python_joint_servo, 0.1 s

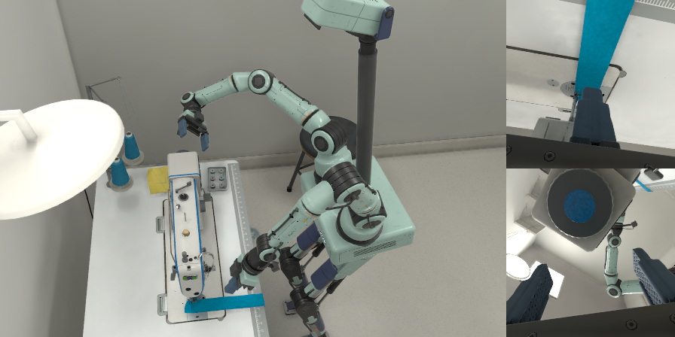R joints 51 46 34 65 43 97 -164, 415 -287 222, 11 99 0, -70 7 -71, 94. L joints -2 15 -16 122 -27 3 2, 400 264 83, 50 -5 -86, 11 99 0, 0. Torso joints 285. Camera 573 1175 1520, -18 -69 -70, -97 24 2
right.servo_j([0.896, 0.809, 0.590, 1.138, 0.754, 1.699, -2.859])
right.gripper.move(0.094)
left.servo_j([-0.042, 0.258, -0.271, 2.131, -0.472, 0.059, 0.034])
left.gripper.move(0.000)
torso.move(0.285)

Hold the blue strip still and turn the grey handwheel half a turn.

right.servo_j([0.964, 0.771, 0.658, 1.191, 0.731, 1.700, -2.846])
left.servo_j([-0.051, 0.191, -0.273, 2.169, -0.477, 0.093, 0.029])
